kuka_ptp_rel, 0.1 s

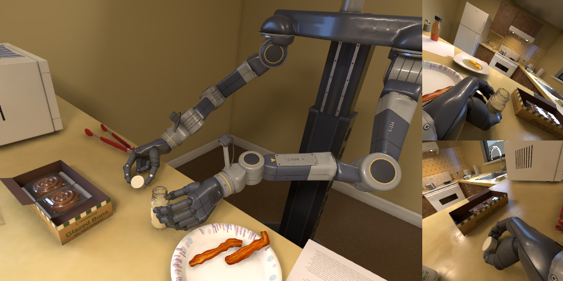R joints 58 47 -86 85 3 -45 117, 647 -263 934, 63 44 -64, 57 -82 0, 34, tips 15 23 124, 23 72 126, 7 72 125, -10 42 56, -22 42 51. L joints 1 46 -65 58 -34 -35 153, 687 -103 970, 56 -74 -38, -82 -56 -11, 36, tips 15 -22 124, 21 -73 125, 4 -72 125, -13 -66 121, -28 -68 109. Torso joints 634. Camera 964 262 1380, -68 -57 -46, -67 74 6

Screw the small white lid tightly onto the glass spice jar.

R: GRIP(19.1)
R: SET_thumb({thumb_x 0.0, thumb_y -7.0, thumb_z 2.0})
R: SET_index({index_x 0.0, index_y 3.0, index_z 1.0})
R: SET_middle({middle_x 0.0, middle_y 3.0, middle_z 1.0})
L: GRIP(21.1)
